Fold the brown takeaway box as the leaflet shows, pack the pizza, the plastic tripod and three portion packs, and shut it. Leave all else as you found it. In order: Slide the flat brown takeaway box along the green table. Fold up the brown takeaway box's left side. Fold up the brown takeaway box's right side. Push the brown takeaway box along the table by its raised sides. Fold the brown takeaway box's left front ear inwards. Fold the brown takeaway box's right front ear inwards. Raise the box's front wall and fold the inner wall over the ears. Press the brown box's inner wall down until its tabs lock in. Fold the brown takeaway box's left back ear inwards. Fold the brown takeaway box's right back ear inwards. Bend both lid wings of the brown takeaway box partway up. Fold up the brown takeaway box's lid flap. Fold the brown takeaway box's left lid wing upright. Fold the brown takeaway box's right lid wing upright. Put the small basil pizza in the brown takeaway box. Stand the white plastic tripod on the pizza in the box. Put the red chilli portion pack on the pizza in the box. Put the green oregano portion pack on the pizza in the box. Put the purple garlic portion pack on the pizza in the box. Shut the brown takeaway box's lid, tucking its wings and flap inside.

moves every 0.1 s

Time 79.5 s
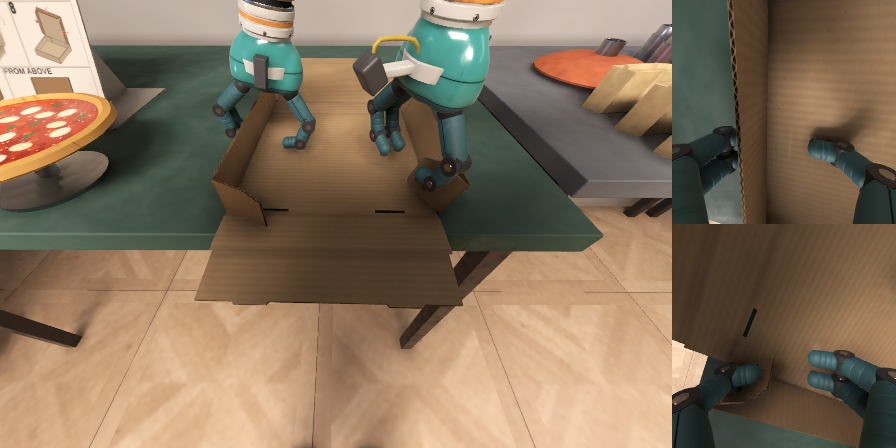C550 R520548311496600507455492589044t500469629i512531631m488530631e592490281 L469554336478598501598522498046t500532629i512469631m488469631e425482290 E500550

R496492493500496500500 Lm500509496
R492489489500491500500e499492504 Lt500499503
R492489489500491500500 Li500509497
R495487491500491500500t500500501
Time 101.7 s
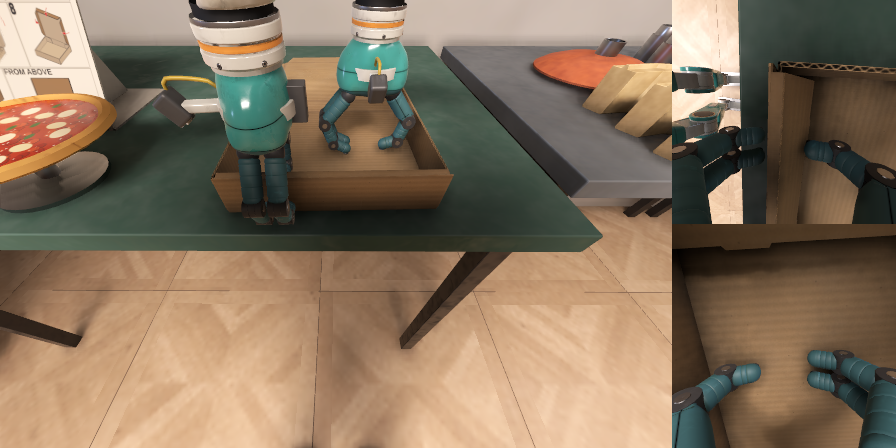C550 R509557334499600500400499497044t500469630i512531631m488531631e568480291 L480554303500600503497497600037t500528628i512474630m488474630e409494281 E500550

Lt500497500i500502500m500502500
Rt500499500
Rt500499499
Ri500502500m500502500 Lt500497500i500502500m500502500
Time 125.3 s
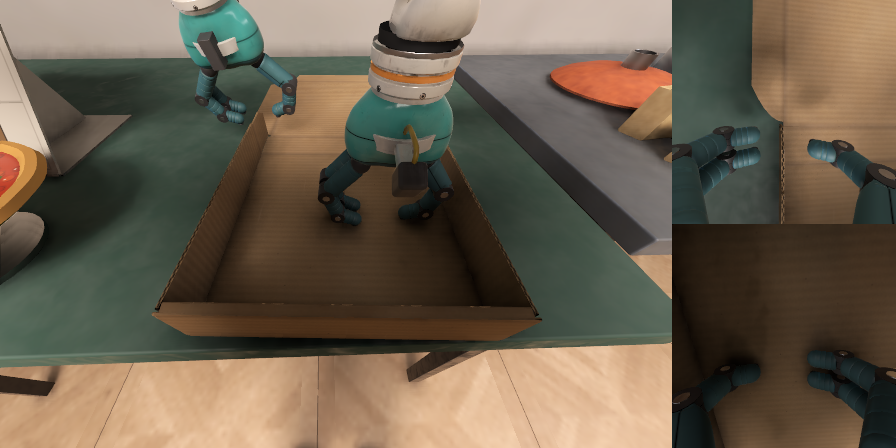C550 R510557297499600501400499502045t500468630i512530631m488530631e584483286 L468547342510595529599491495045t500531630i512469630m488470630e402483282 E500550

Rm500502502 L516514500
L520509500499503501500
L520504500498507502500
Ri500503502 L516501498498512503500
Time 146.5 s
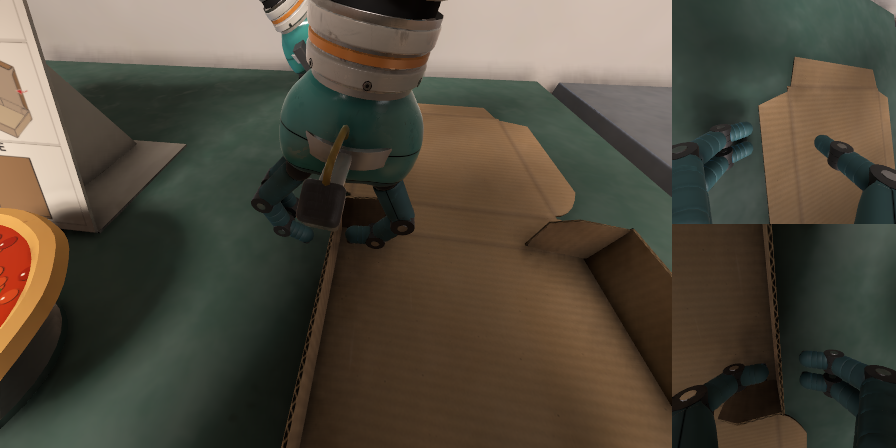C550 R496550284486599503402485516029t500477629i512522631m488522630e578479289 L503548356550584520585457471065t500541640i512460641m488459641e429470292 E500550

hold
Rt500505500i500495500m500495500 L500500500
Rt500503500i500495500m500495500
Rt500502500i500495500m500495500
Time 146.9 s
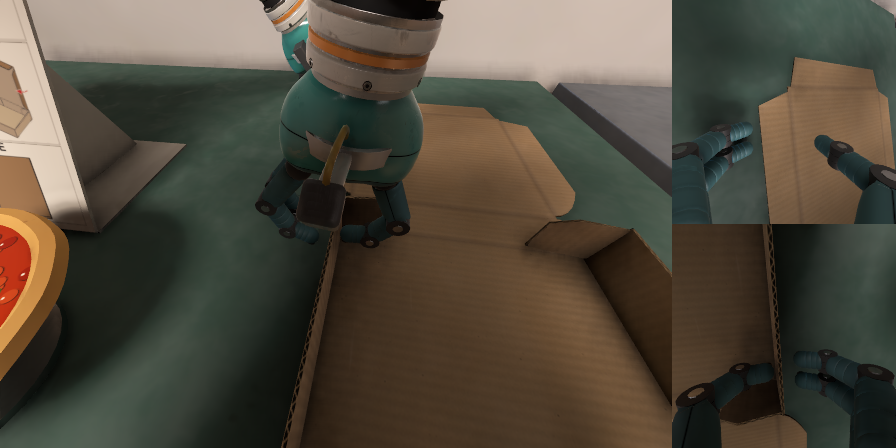C550 R496550284486599503402485516018t500482630i512516631m488517631e578479289 L503548356550584520585457471065t500541640i512460641m488459641e429470292 E500550

Rt500502500i500495500m500495500
Rt500503500i500495500m500495500
Rt500504500i500495500m500495500
Rt500504500i500495500m500495500
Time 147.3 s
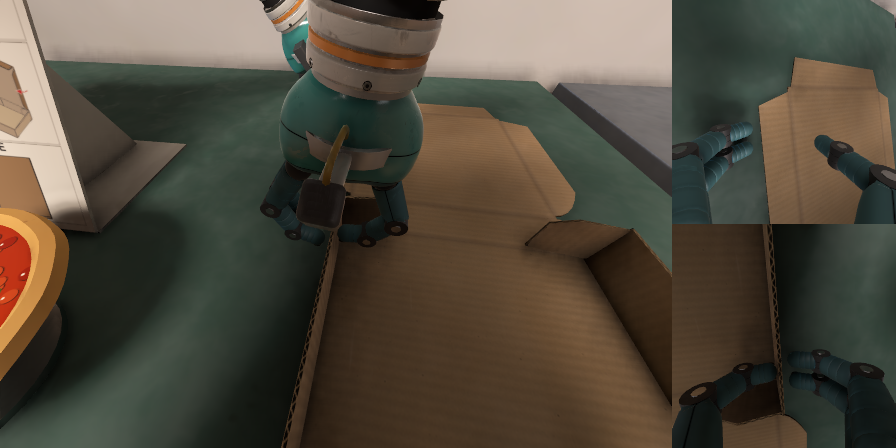C550 R496550284486599503402485516009t500485630i512511631m488512631e578479289 L503548356550584520585457471065t500541640i512460641m488459641e429470292 E500550

Rt500504500i500495500m500495500
Rt500499500i500495500m500495500
Ri500495500m500495500
Rt500502498i500498499m500498499
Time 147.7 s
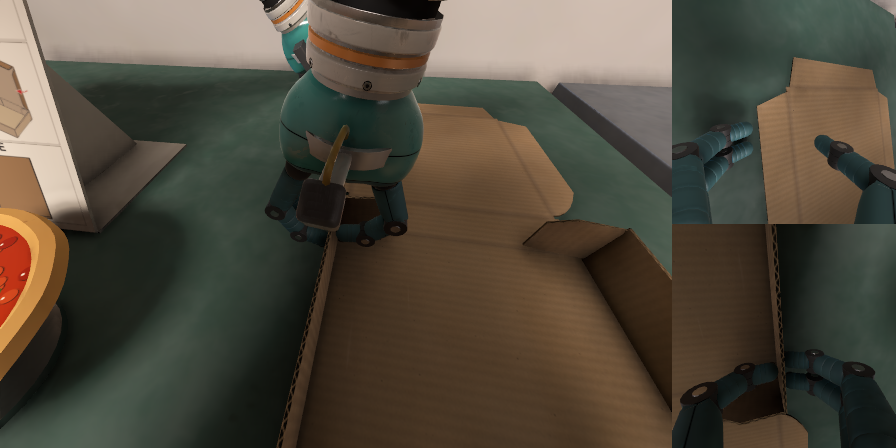C550 R496550284486599503402485516003t500485630i512506631m488506631e578479289 L503548356550584520585457471065t500541640i512460641m488459641e429470292 E500550

Rt500507496i500497497m500497497
Rt500511495i500495496m500495496
Ri500494496m500494496
hold
Rt500508496i500493497
hold
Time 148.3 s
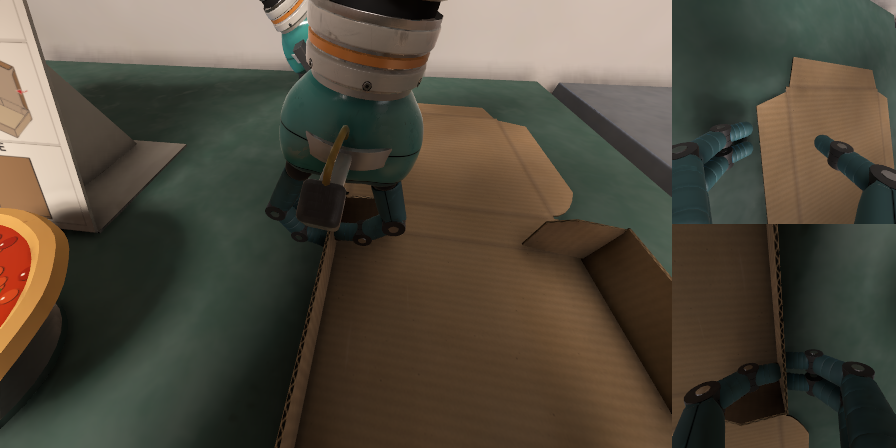C550 R496550284486599503402486516000t500489629i512505630m488506630e578479289 L503548356550584520585457471065t500541640i512460641m488459641e429470292 E500550

R500496500i500493496
R501490500
R502486500
R503486500
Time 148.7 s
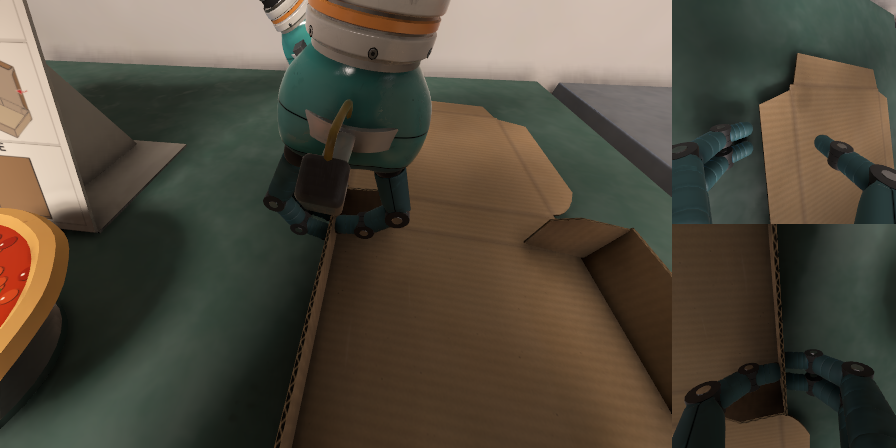C550 R496547284486599503402485516000t500490629i512505630m488505630e578476289 L503548356550584520585457471065t500541640i512460641m488459641e429470292 E500550

R503489499 L503500499499501499500
L509500498
R500499500 L514500497500500499500
L515499498500500499500
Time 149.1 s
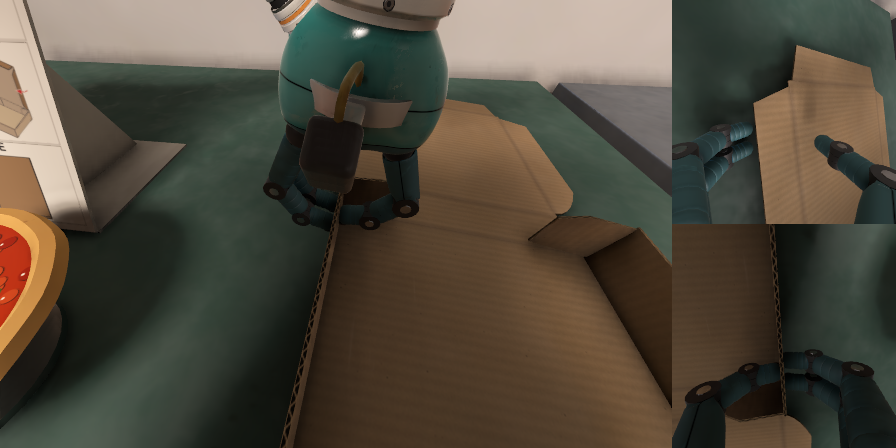C550 R497544284486599503402486516000t500490629i512505630m488505630e579475289 L506548356551584519584455471065t500541640i512460641m488459641e431471293 E500550

L515499497500500498500
L515500497500500498500
R499503500 L511499498
R498510501 L505497499
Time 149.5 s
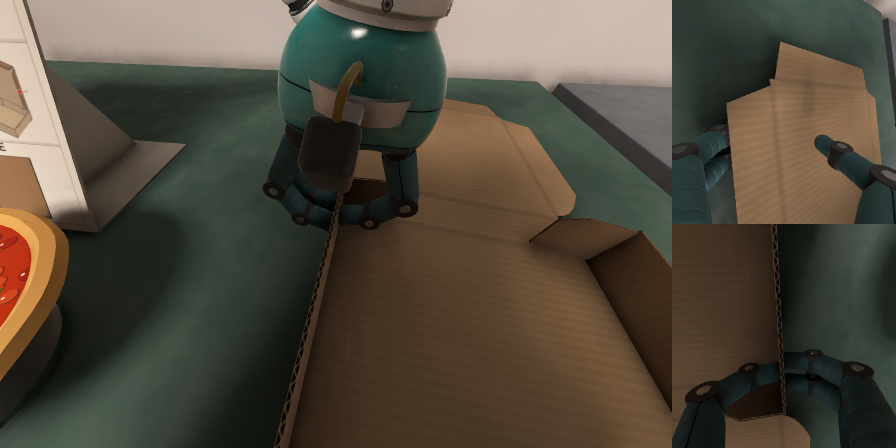C550 R497544284486599503402486516000t500490629i512505630m488505630e579475289 L512548355553583519583453470065t500541640i512459641m488459641e435472293 E500550

R498514501 L501496500
R498515500 L499495499
R498512500 L499495499
R499506500
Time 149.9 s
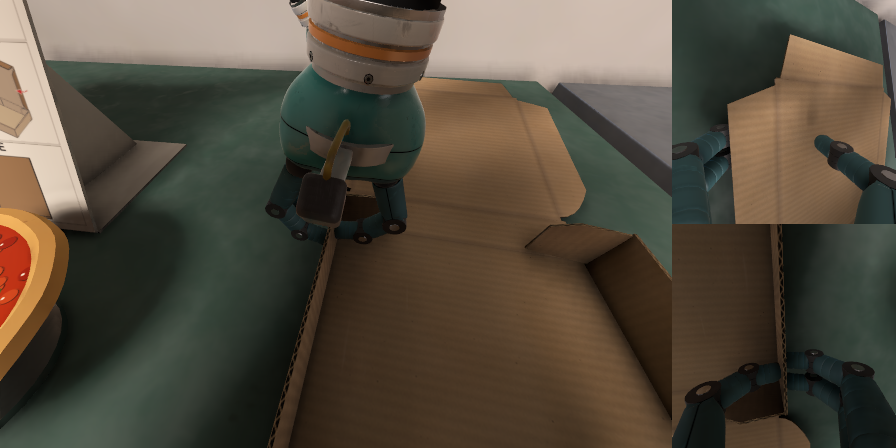C550 R496550284486599503402486517000t500490629i512506630m488505630e578479289 L512546354553583519583453470065t500541640i512459641m488459641e434470293 E500550

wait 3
Li500501500
hold
R500500499
Li500502501
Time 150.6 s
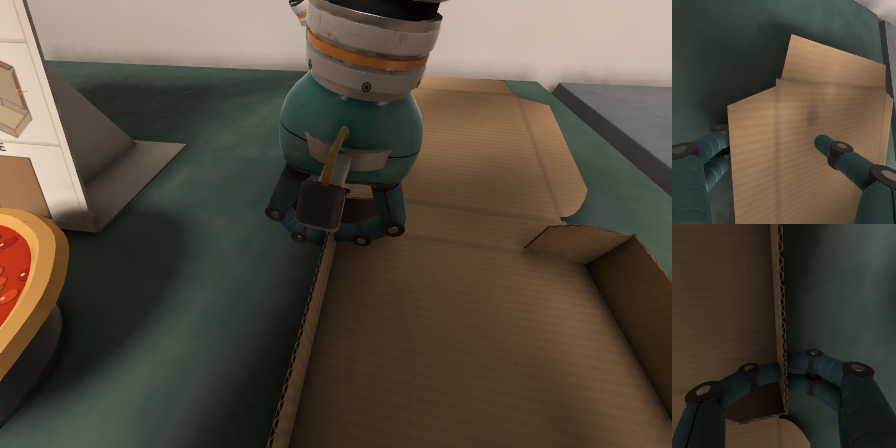C550 R496550284486599503402486517000t500490629i512506630m488505630e578479289 L512546354553583519583453471065t500541640i512459642m488459641e434470293 E500550

hold
hold
L500481496503501499500
L499464492506501499500e483463501
L498464492506500499500
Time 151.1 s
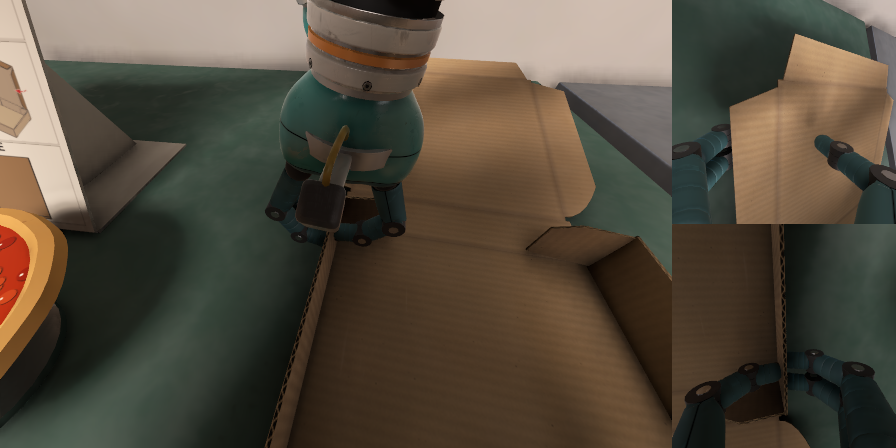C550 R496550284486599503402486517000t500490629i512506630m488505630e578479289 L512538353554581522583454468065t500541640i512460642m488459641e430462293 E500550

L498475492504500499500
L499479492503500500500i500501499
L499478492503500500500
L498478491503500499500
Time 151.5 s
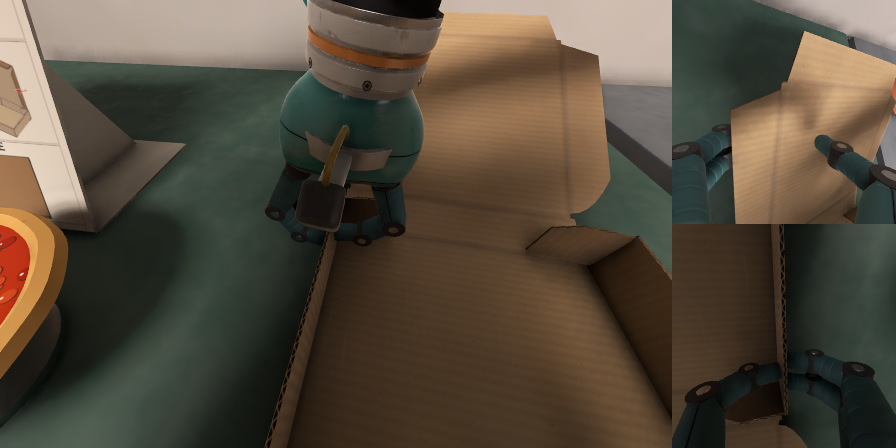C550 R496550284486599502402486517000t500490629i512506630m488505630e578479289 L511527349554579527582455466065t500541640i512461642m488459642e426451292 E500550

L498480489503500500500m500501500
L498480489503500500500i500499500
L498479488503501500500
L497475483504501500500m500502500
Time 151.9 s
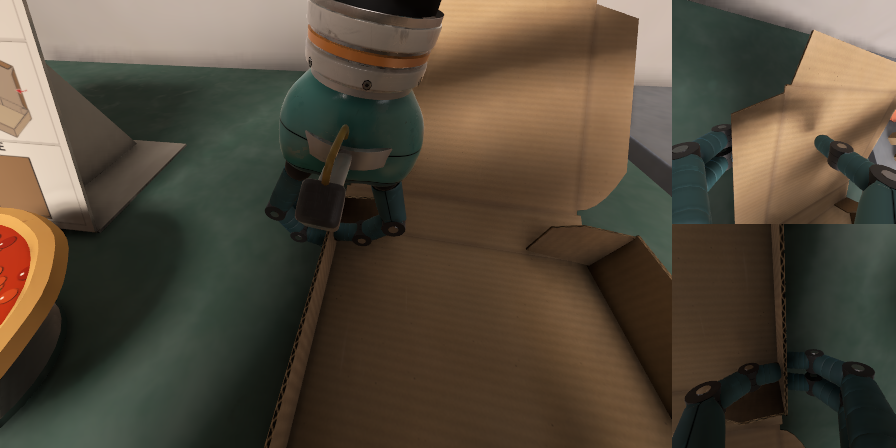C550 R496550284486599503402486517000t500490629i512506630m488505630e578479289 L511518344555577531582456463065t500541640i512460642m488459642e423440289 E500550

L496473480505500499500e500457486
L497482486e502469489
L500496497e501493497
L502514510498500501500m500502500e500521508
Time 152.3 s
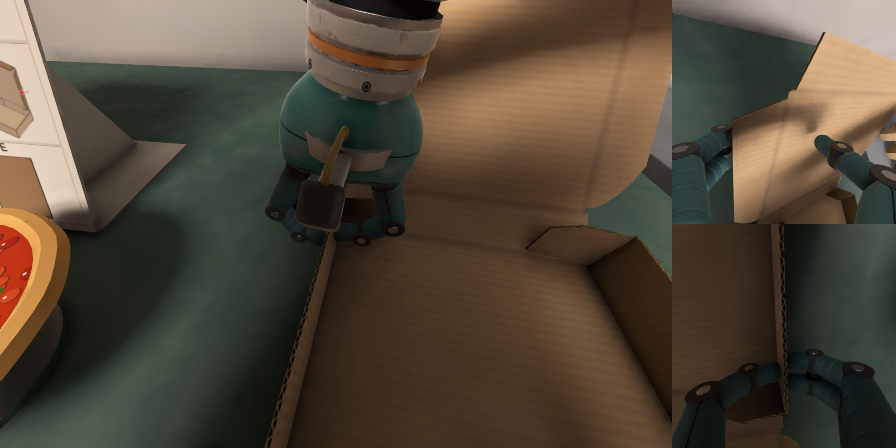C550 R496550284486599503402486517000t500490629i512506630m488505630e578479289 L509511339556575535582457461065t500541640i512460642m488459642e423429286 E500550

L504525519495500501500e501538514
L503527518495500501500
L503522513496500501500m500502500
L502518511497500501500
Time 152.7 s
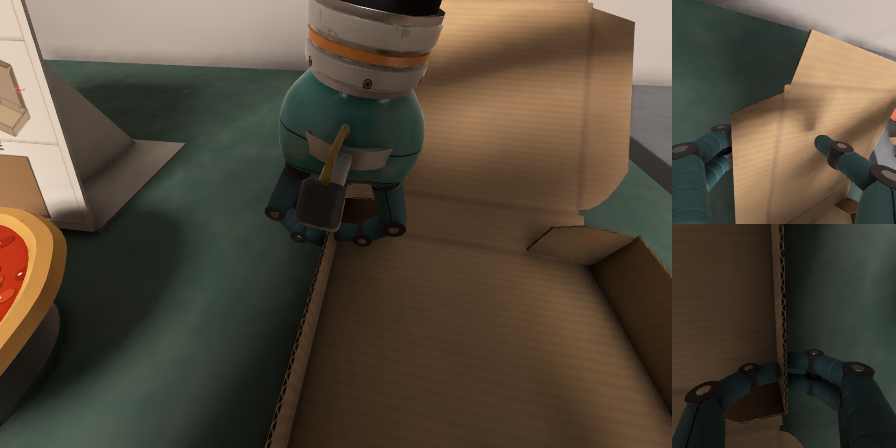C550 R496550284486599502402486517000t500490629i512506630m488505630e578479289 L511520346555578530582456464064t500541640i512460642m488460642e424443290 E500550

L502520510497500500500
L502521510497500500500
L502521509497500501500
L501520508497499501500
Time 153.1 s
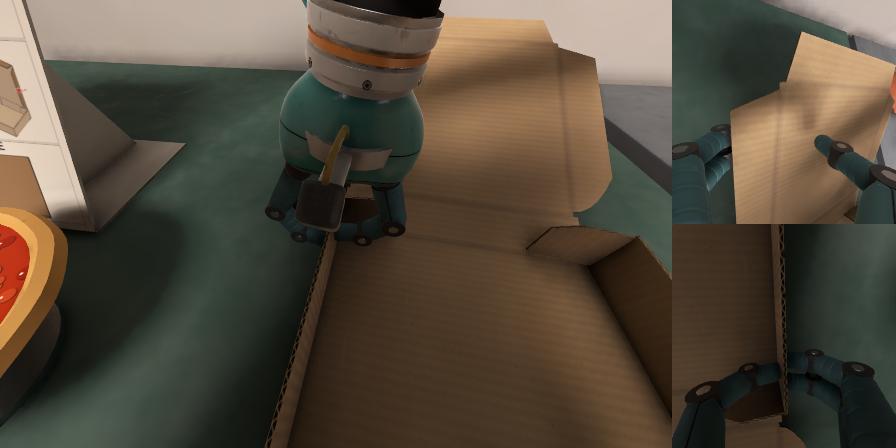C550 R496550284486599503402486517000t500490629i512506630m488505630e578479289 L512530350554580525582455466064t500541640i512460642m488460642e427454293 E500550

L501522507497499501500
L502529508496500501500
L502533508495500501500m500499500
L501522505
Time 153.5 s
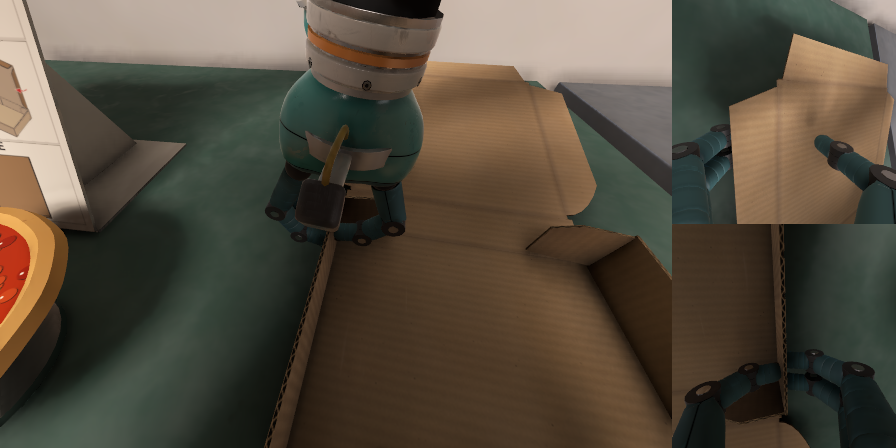C550 R496550284486599503402486517000t500490629i512506630m488505630e578479289 L512543354553582520583454469064t500541640i512460642m488461642e433467293 E500550

L500507502
hold
hold
Rt500506496i500494496m500496498
Rt500502499i500498499m500498499
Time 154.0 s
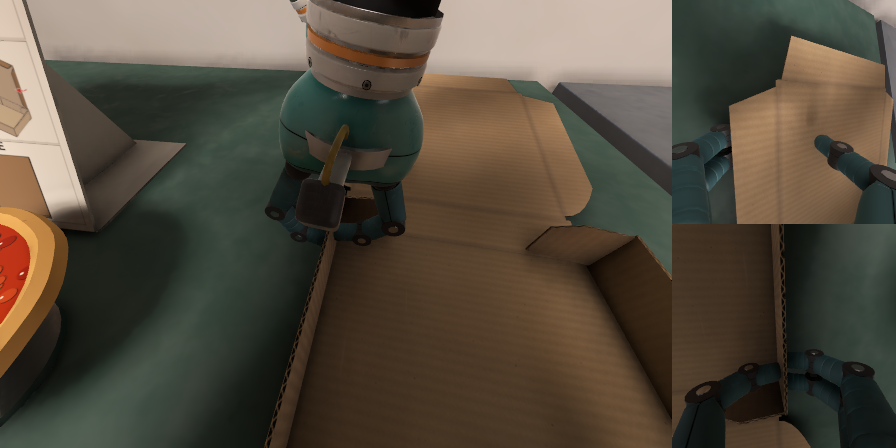C550 R496550284486599503402486517000t500489629i512506631m488506630e578479289 L512545354553582520583454469064t500541640i512460642m488460642e433468293 E500550

Rt500499500i500501500m500501500
Rt500498500i500502500m500502500
Rt500496500i500503500m500504500
Rt500495500i500504500m500505500
Rt500488501i500514500m500513500
Rt500482500i500521500m500518500
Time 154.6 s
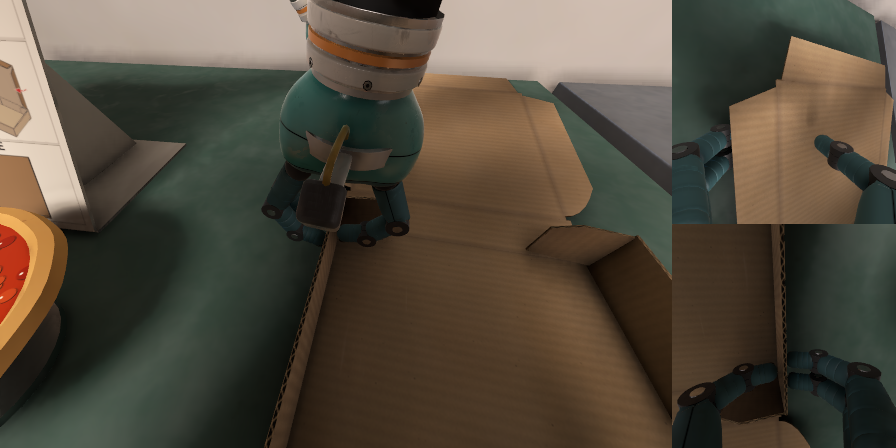C550 R496550284486599503402485516011t500483629i512511631m488512630e578479289 L512545354553582520583454469064t500541640i512460642m488460642e433468293 E500550

Rt500480506i500525508m500526508
Rt500481511i500519510m500520510
Rt500488510i500512508
Ri500508505m500508505
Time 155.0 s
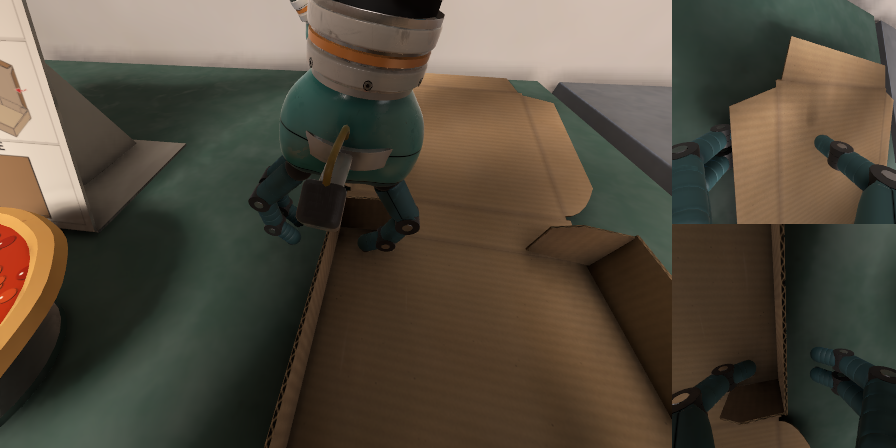C550 R496550284486599503402485516058t500461639i512536640m488536639e578479289 L512545354553582520583454469064t500541640i512460642m488460642e433468293 E500550

Ri500504502
Rt500498501
Rt500499500
Rt500500499
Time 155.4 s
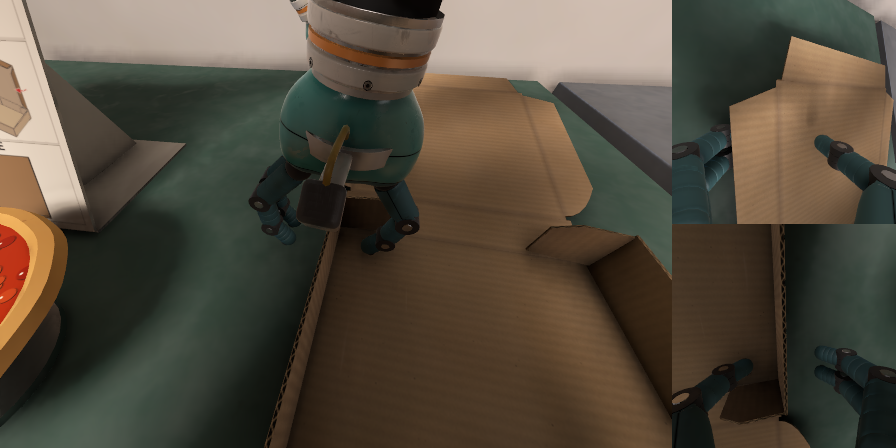C550 R496550284486599503402485516065t500458641i512540642m488540642e578479289 L512545354553582520583454469064t500541640i512460642m488460642e433468293 E500550

Rt500501499
R500498500
R500494500
R500485500e500487502
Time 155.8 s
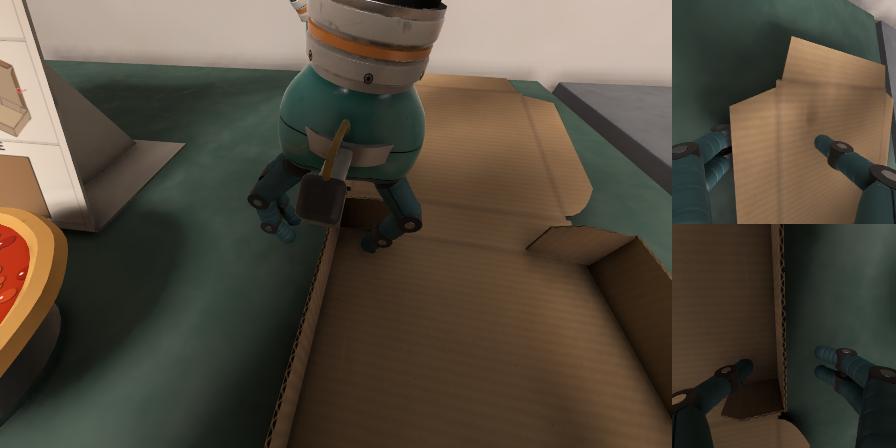C550 R496550284486599503402485516064t500459640i512540642m488540642e578478289 L512545354553582520583454469064t500541640i512460642m488460642e433468293 E500550

R500478500
R500474500
R503475501 L500501500499500500500
R516481510502500501500
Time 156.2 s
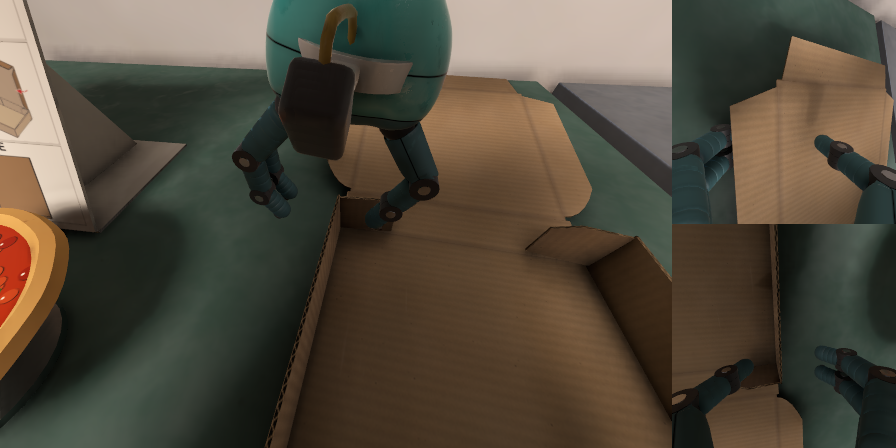C550 R496539284486599503402485516064t500459640i512540642m488540642e579471290 L512545354553583519583454470064t500541640i512460642m488460642e434469293 E500550

R531486518504500502500
R539489522504500502500
R539490522505499502500
R538490522505499501500
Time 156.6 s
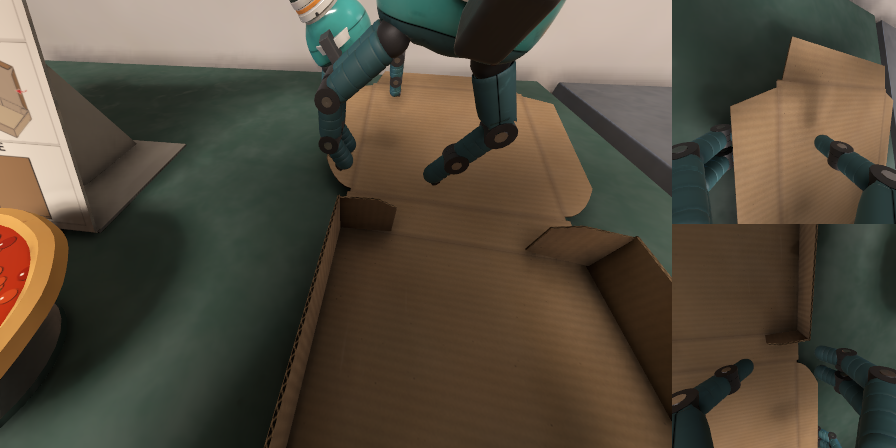C550 R511533293482598509403481515064t500459640i512540642m488540642e596466284 L512545354553583519583453470064t500541640i512460642m488460642e433469293 E500550

R538489523505500501500
R539489522505500502500
R539489522505500502500e532485474
R539489522505500502500
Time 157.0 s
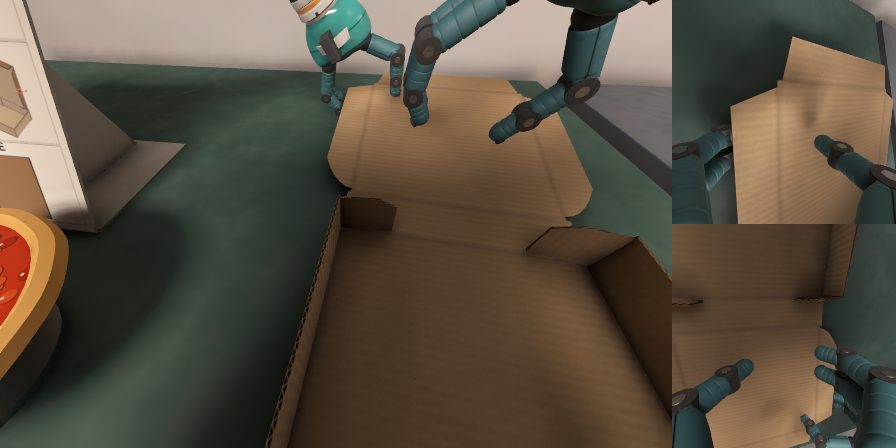C550 R529528304480597517403478513064t500459640i512540642m488540642e612460273 L512545354553583519583453470064t500541640i512460642m488460642e434469293 E500550

R539491523505500502500
R541498522505499503500
R543505522507499503500
R545508522507499504500
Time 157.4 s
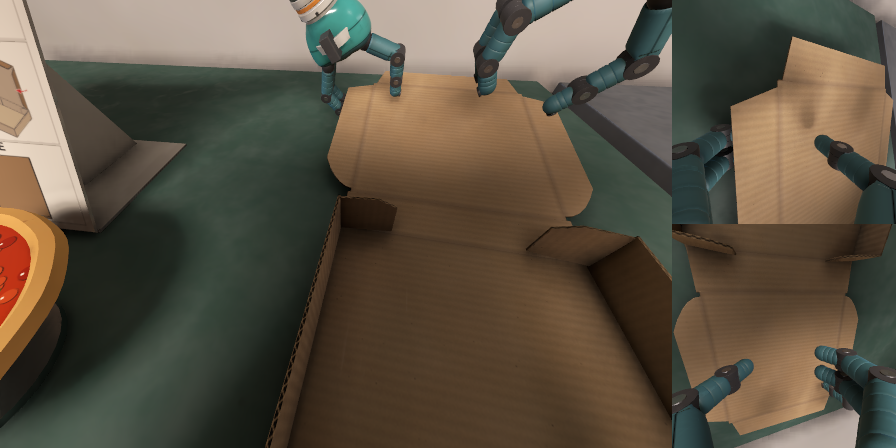C550 R547527314476594525404472510064t500459640i512540642m488540642e623457260 L512545354553583519583453470064t500541640i512460642m488460642e434469293 E500550

R544508522507498504500
R545509522508498504500
R545509521507499504500
R545508522507499505500e509497482
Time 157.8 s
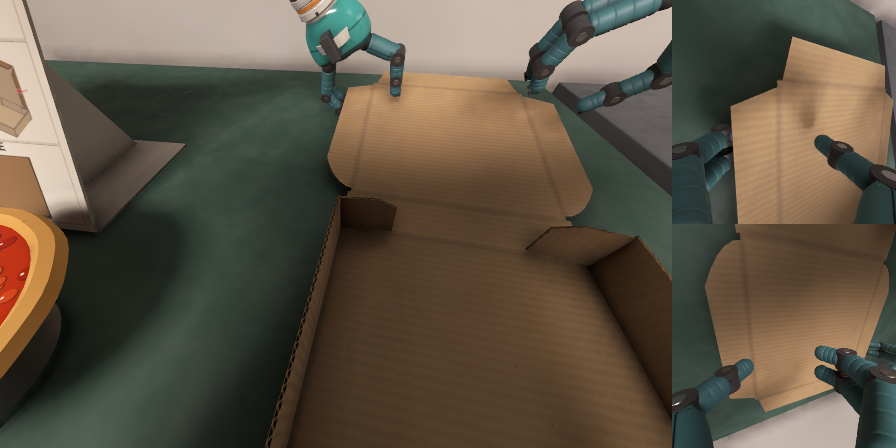C550 R567531324469589534406465504064t500459640i512540642m488540642e630457248 L512545354553583519583453470064t500541640i512460642m488460642e434469293 E500550

R542509523507498504500
R527515525505499503500
R511521528502499503500
R503524529501499503500
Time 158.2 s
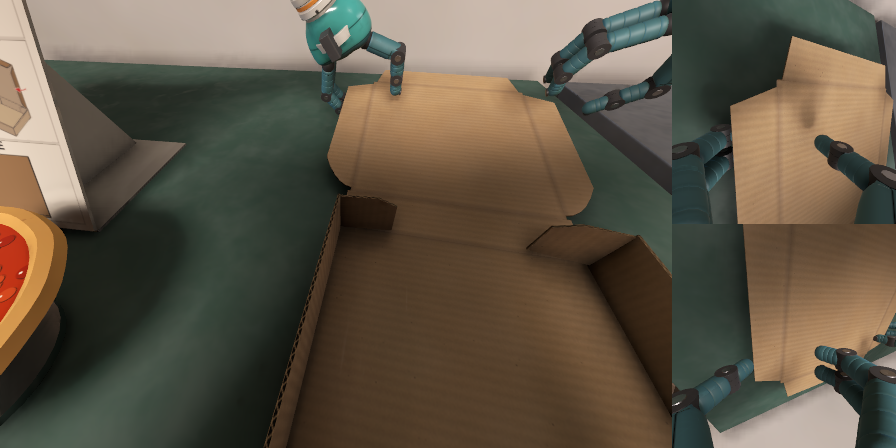C550 R579537335463584539408460500064t500459640i512540642m488540642e630461249 L512544354553583519583454470064t500541640i512460642m488460642e433468293 E500550

R502523527501499503500
R501518517499499502500
R500513506498500501500
R499512501497500500500
